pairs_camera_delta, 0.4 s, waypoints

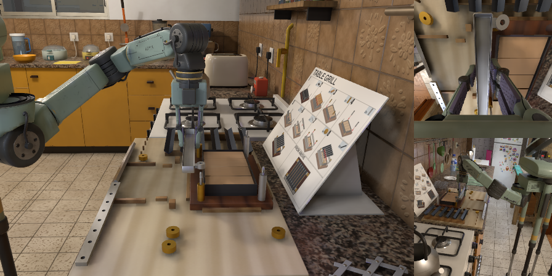R -44 2 860, -1 95 32, 100 0 3, 26. Base. Camera 401, 1 -94 -34

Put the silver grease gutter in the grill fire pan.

position x=+0 y=+8 z=+3 rotation rx=-0.7 ry=-0.1 rz=+0.2 grip=-10 | base forward=+0 left=+0 turn_left=+0.0
